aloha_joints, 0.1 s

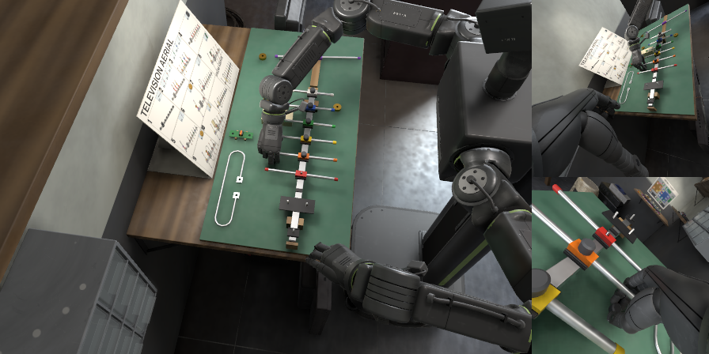R joints 88 23 -107 81 119 -43 -48, 526 10 25, 0 0 -100, 0 100 0, 9, tips 13 28 104, 20 49 105, 5 49 104, -8 34 53, -18 33 48. L joints 47 116 -30 109 138 -74 -42, 344 419 302, 0 0 -100, -70 72 0, 81, tips 13 10 103, 18 -89 104, 3 -90 105, -11 -90 102, -24 -88 86. Torso joints 719. Base. Camera 419 700 1122, 10 -49 -87, -99 -16 -2
[0.812, 2.024, -0.529, 1.900, 2.401, -1.283, -0.737, 1.00, 0.013, 0.010, 0.103, 0.018, -0.089, 0.104, 0.003, -0.090, 0.105, -0.011, -0.090, 0.102, -0.024, -0.088, 0.086, 1.543, 0.407, -1.874, 1.410, 2.083, -0.751, -0.841, 0.11, 0.013, 0.028, 0.104, 0.020, 0.049, 0.105, 0.005, 0.049, 0.104, -0.008, 0.034, 0.053, -0.018, 0.033, 0.048, 0.719, 0.000, 0.000, 0.000]

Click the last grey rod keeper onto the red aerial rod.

[0.812, 2.024, -0.529, 1.900, 2.401, -1.283, -0.737, 1.00, 0.013, 0.010, 0.103, 0.018, -0.089, 0.104, 0.003, -0.090, 0.105, -0.011, -0.090, 0.102, -0.024, -0.088, 0.086, 1.541, 0.403, -1.867, 1.394, 2.089, -0.762, -0.851, 0.00, 0.014, 0.041, 0.100, 0.019, 0.043, 0.103, 0.005, 0.044, 0.103, -0.008, 0.034, 0.052, -0.017, 0.033, 0.046, 0.719, 0.000, 0.000, 0.000]
